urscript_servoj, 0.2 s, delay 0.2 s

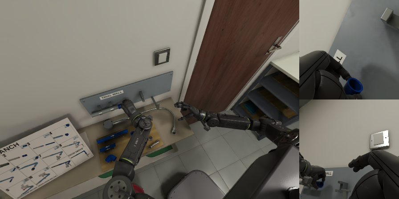R joints 12 46 -39 116 64 16 4, 496 -82 161, 55 79 -28, 50 -4 87, 81, tips 13 -11 103, 20 89 104, 5 90 105, -8 33 56, -18 33 51. L joints 79 32 -99 88 -16 -60 93, 716 133 177, 78 18 -60, -62 16 -76, 12, tips 13 -22 104, 13 -56 105, 5 -38 53, -8 -36 47, -18 -35 43. Torso joints 687. Base. Camera 271 270 826, 48 -34 -81, -60 -80 -2
servoj([0.2113, 0.8072, -0.6892, 2.0291, 1.1108, 0.2861, 0.0682]) # right
rq_move(0) # right
set_thumb([0.013, -0.011, 0.103]) # right
set_index([0.020, 0.089, 0.104]) # right
set_middle([0.005, 0.090, 0.105]) # right
set_ring([-0.008, 0.033, 0.056]) # right
set_little([-0.018, 0.033, 0.051]) # right
servoj([1.3801, 0.5663, -1.7198, 1.5296, -0.2872, -1.0520, 1.6168]) # left
rq_move(217) # left
set_thumb([0.013, -0.022, 0.104]) # left
set_index([0.013, -0.056, 0.105]) # left
set_middle([0.005, -0.038, 0.053]) # left
set_ring([-0.008, -0.036, 0.047]) # left
set_little([-0.018, -0.035, 0.043]) # left
set_torso([0.687])
set_base([0.000, 0.000, 0.0000])

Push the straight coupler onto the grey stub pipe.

servoj([0.2116, 0.8056, -0.6889, 2.0286, 1.1112, 0.2846, 0.0669]) # right
set_thumb([0.013, -0.010, 0.103]) # right
set_ring([-0.008, 0.034, 0.055]) # right
set_little([-0.018, 0.033, 0.050]) # right
servoj([1.3780, 0.5752, -1.7184, 1.5222, -0.2926, -1.0382, 1.6221]) # left
rq_move(255) # left
set_thumb([0.015, -0.042, 0.097]) # left
set_index([0.016, -0.035, 0.097]) # left
set_middle([0.005, -0.037, 0.053]) # left
set_ring([-0.008, -0.035, 0.047]) # left
set_base([0.000, 0.000, -0.0001])
